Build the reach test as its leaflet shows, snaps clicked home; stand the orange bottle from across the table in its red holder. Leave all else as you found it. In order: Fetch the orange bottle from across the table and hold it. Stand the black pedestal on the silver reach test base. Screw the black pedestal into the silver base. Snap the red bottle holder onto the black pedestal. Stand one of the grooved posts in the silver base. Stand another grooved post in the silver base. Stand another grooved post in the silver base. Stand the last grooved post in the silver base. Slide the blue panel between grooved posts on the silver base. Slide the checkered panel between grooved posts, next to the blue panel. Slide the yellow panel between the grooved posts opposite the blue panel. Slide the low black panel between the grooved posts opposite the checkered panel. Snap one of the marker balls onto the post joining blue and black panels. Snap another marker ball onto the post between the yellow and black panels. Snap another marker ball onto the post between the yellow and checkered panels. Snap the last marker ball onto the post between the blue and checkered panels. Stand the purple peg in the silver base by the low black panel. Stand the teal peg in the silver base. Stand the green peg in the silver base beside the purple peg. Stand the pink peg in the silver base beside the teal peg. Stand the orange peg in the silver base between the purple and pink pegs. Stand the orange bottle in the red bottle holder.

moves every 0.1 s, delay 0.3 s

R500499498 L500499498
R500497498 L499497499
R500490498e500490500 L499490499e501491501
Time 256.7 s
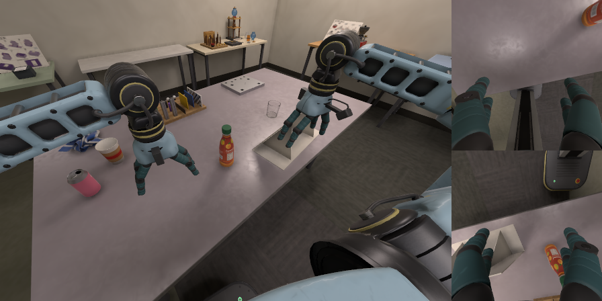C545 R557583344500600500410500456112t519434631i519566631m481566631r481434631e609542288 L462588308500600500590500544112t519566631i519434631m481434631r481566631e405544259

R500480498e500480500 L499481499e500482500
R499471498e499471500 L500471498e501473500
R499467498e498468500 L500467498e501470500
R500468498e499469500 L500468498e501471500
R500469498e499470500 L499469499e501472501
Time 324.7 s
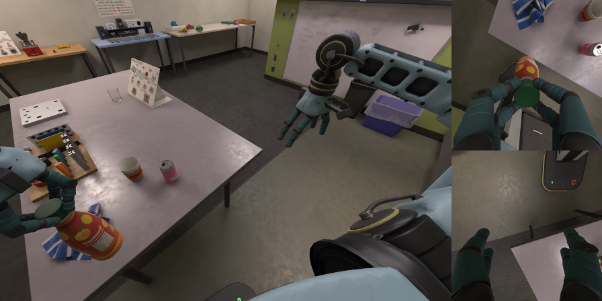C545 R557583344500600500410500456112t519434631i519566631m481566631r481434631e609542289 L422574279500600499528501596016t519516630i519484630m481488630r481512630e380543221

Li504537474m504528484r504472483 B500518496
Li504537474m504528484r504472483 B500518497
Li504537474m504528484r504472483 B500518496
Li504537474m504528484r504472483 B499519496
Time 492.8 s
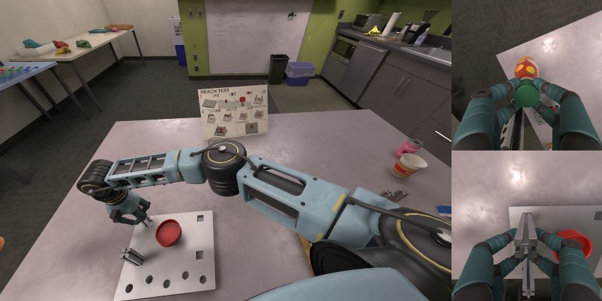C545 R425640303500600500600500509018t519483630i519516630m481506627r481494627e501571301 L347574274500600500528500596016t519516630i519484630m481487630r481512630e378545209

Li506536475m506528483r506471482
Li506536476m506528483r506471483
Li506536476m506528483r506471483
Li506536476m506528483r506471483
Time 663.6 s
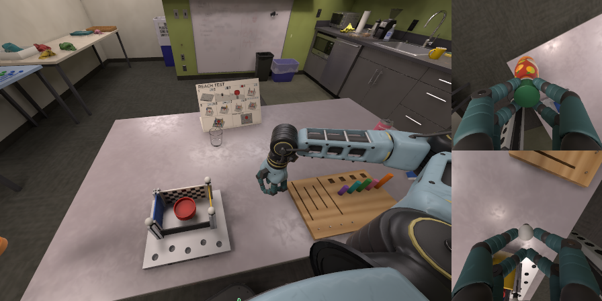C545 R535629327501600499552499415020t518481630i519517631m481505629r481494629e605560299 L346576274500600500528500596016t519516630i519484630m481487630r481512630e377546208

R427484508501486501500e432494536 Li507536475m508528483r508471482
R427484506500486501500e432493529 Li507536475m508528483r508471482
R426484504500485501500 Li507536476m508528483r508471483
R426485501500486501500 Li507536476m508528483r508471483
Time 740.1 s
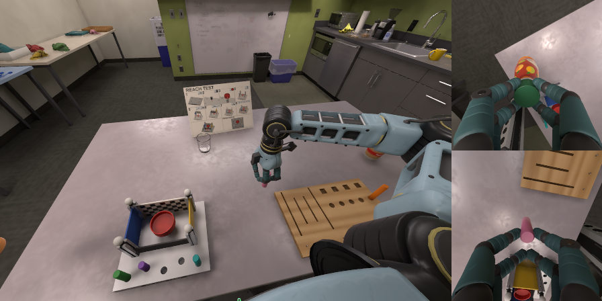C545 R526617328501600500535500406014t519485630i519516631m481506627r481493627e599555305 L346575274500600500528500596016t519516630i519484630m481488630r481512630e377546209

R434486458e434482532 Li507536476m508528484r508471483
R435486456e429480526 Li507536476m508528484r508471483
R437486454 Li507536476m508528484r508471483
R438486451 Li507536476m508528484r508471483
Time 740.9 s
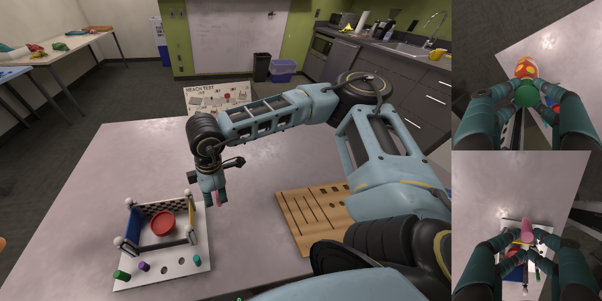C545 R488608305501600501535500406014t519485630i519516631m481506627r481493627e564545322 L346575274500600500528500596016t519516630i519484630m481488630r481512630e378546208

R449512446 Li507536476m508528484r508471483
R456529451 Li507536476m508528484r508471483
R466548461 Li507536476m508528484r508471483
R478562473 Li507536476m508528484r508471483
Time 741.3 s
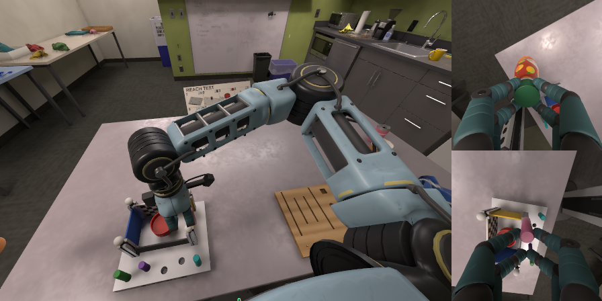C545 R470606289501600500535500406014t519485630i519516631m481506627r481493627e541542322 L346575274500600500528500596016t519516630i519484630m481488630r481512630e378546209

R488570484e472529492 Li507536476m508528484r508471483
R495571491e480531494 Li507536476m508528484r508471483
R499565496 Li507536476m508528484r508471483
R501556498 Li507536476m508528484r508471483
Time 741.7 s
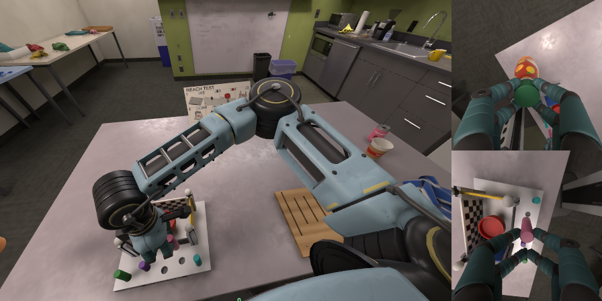C545 R459620278501600500535500406014t519485631i519516631m481506627r481493627e523547318 L347575274500600500528500596016t519516630i519484630m481488630r481512630e378546209

R502543499 Li507536476m508528484r508471483
R503530499 Li507536476m508528484r508471483
R502519500 Li507536475m508528484r508471482
R502510499 Li507536475m508528484r508471482
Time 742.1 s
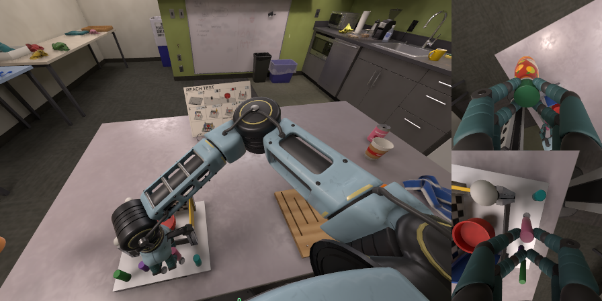C545 R458640276501600500535499406014t519485631i519516631m481506627r481493627e518556316 L347574274500600500528500596016t519516630i519484630m481488630r481512630e378546209

Li507536476m508528484r508471483
R502502500 Li507536476m508528484r508471483
Li507536476m508528484r508471483
Li507536476m508528484r508471483
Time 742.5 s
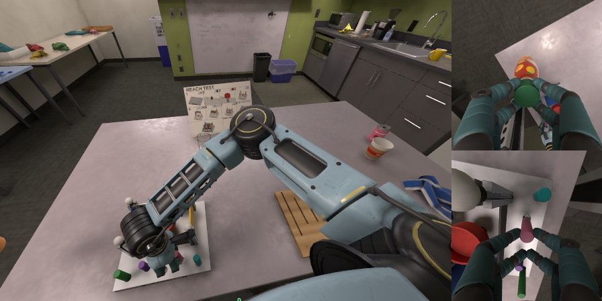C545 R458646276500600500535500406014t519485631i519516631m481506627r481493627e516560315 L347574274500600500528500596016t519516630i519484630m481488630r481512630e378546209

Li507536475m508528484r508471482
Li507536475m508528484r508471482
Li507536476m508528484r508471483
Li507536476m508528484r508471483
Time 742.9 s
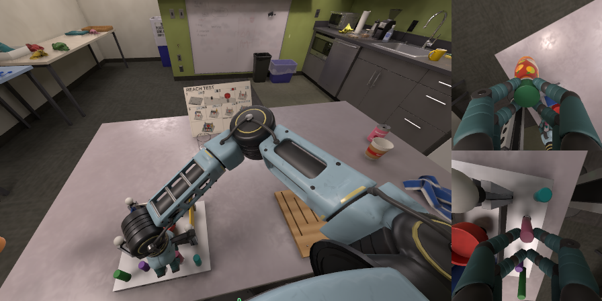C545 R458646276500600500535500406014t519485631i519516631m481506627r481493627e516560315 L347575274500600500528500596016t519516630i519484630m481488630r481512630e378546209

Li507536476m508528484r508471483
Li507536475m508528484r508471482
R502499500 Li507536475m508528484r508471482
Li507536476m508528484r508471483
Li507536476m508528484r508471483
R502499499 Li507536476m508528484r508471483
Li507536475m508528484r508471482
Li507536475m508528484r508471482
Li507536476m508528484r508471483
R503500500498500500500 Li507536476m508528484r508471483
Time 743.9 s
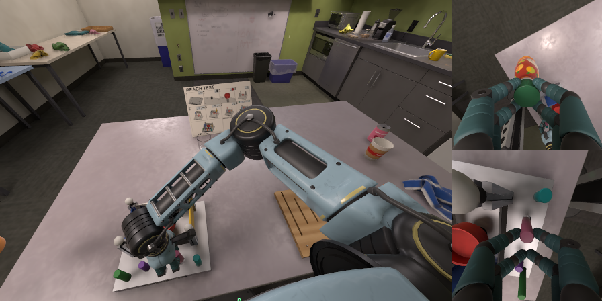C545 R458646276500600500535500406014t519485631i519516631m481506627r481493627e517560315 L347574274500600500528500596016t519516630i519484630m481488630r481512630e378546209

R503501500498500499500 Li507536476m508528484r508471483
R503502500 Li507536475m508528484r508471482
R502504500 Li507536475m508528484r508471482
R502505500 Li507536476m508528484r508471483
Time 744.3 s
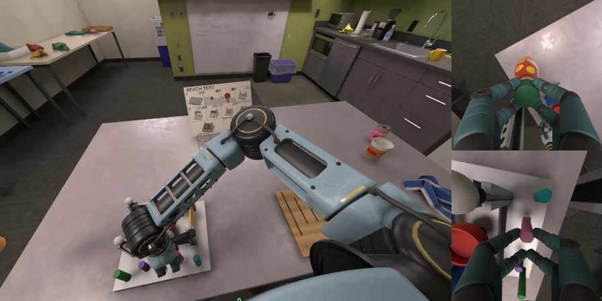C545 R458646276500600499535499406014t519485631i519516631m481506627r481493627e517560315 L347575274500600500528500596016t519516630i519484630m481488630r481512630e378546209

R502506500 Li507536476m508528484r508471483
R502507500 Li507536476m508528484r508471483
R502507499 Li507536475m508528484r508471482
R502507499 Li507536475m508528484r508471482
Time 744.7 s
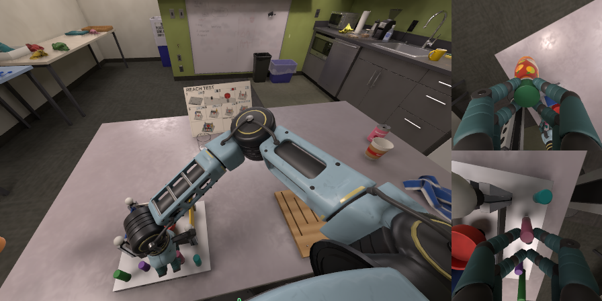C545 R459648276501600498535498406014t519485631i519516631m481506627r481493627e517561315 L347575274500600500528500596016t519516630i519484630m481488630r481512630e378546209

R502499499 Li507536476m508528484r508471483
Li507536476m508528484r508471483
Li507536476m508528484r508471483
Li507536475m508528484r508471482
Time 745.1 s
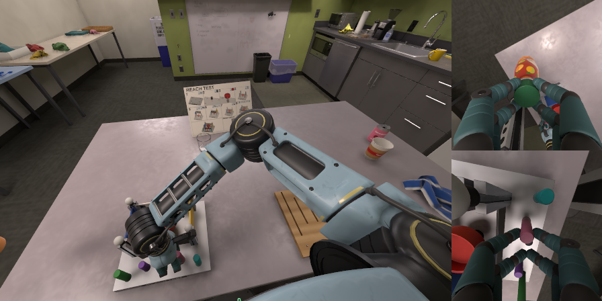C545 R459649277501600498535498406014t519485630i519515631m481506627r481493627e517562315 L347575274500600500528500596016t519516630i519484630m481488630r481512630e378546209

Li507536475m508528484r508471482
Li507536476m508528484r508471483
Li507536476m508528484r508471483
Li507536476m508528484r508471483
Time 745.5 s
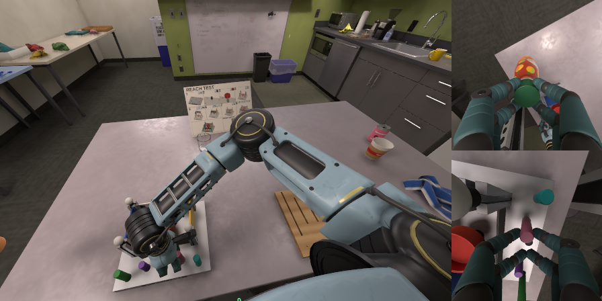C545 R459649276501600498535498406014t519485631i519515631m481506627r481493627e517562315 L347575274500600500528500596016t519516630i519484630m481488630r481512630e378546209

R501496499 Li507536475m508528484r508471482
R501492499 Li507536475m508528484r508471482
R501490499 Li507536476m508528484r508471483
Li507536476m508528484r508471483
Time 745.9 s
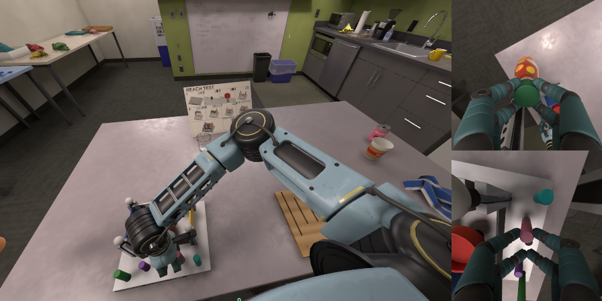C545 R459649276501600498535498406014t519485631i519515631m481506627r481493627e517562315 L347574274500600500528500596016t519516630i519484630m481488630r481512630e378546209

R502495500 Li507536476m508528484r508471483
Li507536475m508528484r508471482
Li507536475m508528484r508471482
Li507536476m508528484r508471483
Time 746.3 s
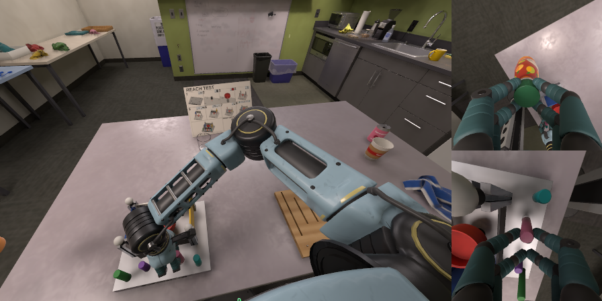C545 R459647276501600498535498406014t519485631i519515631m481506627r481493627e517560316 L347574274500600500528500596016t519516630i519484630m481488630r481512630e378546209

Li507536476m508528484r508471483
R501499499 Li507536476m508528484r508471483
Li507536475m508528484r508471482
Li507536475m508528484r508471482
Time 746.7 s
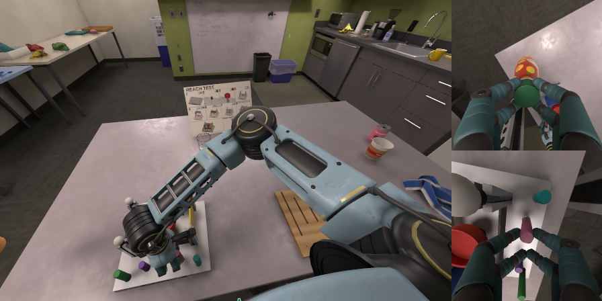C545 R459646276501600498535498406014t519485631i519515631m481506627r481493627e517560316 L347574274500600500528500596016t519516630i519484630m481488630r481512630e378546209

R501500500 Li507536476m508528484r508471483
R501502500 Li507536476m508528484r508471483
R501503500 Li507536476m508528484r508471483
R502505500 Li507536475m508528484r508471482
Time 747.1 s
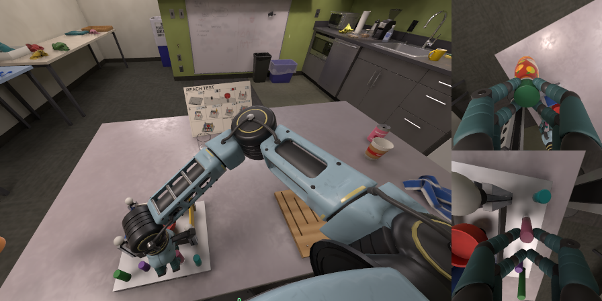C545 R459646276501600498535498406014t519485631i519515631m481506627r481493627e517560316 L347575274500600500528500596016t519516630i519484630m481488630r481512630e378546209

R502506500 Li507536475m508528484r508471482
R502507499 Li507536476m508528484r508471483
R501507499 Li507536476m508528484r508471483
R501507499 Li507536476m508528484r508471483
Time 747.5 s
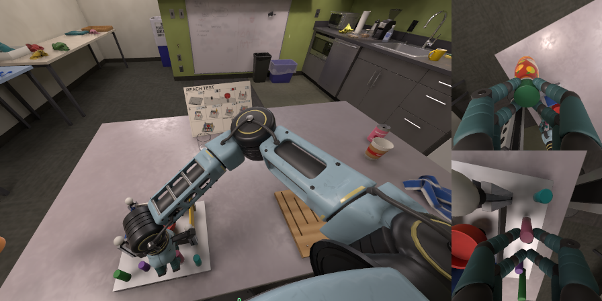C545 R458647277501600498535498406014t519485631i519515631m481506627r481493627e517561315 L347574274500600500528500596016t519516630i519484630m481488630r481512630e378546209

R501507499 Li507536475m508528484r508471482
R502507499 Li507536475m508528484r508471482
R502507499 Li507536476m508528484r508471483
R502507500 Li507536476m508528484r508471483
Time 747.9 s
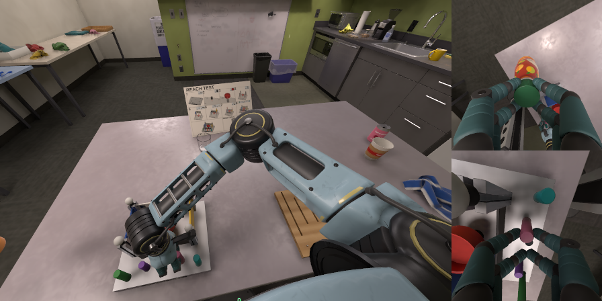C545 R458650277501600498535498406014t519485631i519515631m481506627r481493627e516563315 L347574274500600500528500596016t519516630i519484630m481488630r481512630e378546209

R502507500 Li507536476m508528484r508471483
R502506500 Li507536475m508528484r508471482
R502506499 Li507536475m508528484r508471482
R501504499 Li507536476m508528484r508471483
